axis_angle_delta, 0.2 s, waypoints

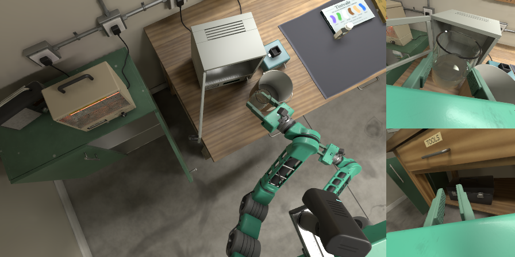R 336 -438 223, 81 58 -5, 59 -81 0, 26. L 603 -86 624, 91 32 -28, 30 -95 -13, 67. Base. Camera 434 240 1435, 17 -7 -98, -34 -94 0

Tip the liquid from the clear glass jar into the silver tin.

right position: 0.0 0.0 0.0
left position: 1.2 -0.5 0.5; rotation: 0.42 -0.15 -0.89 1.1; gripper: 5.9
base: 0.0 0.0 0.0
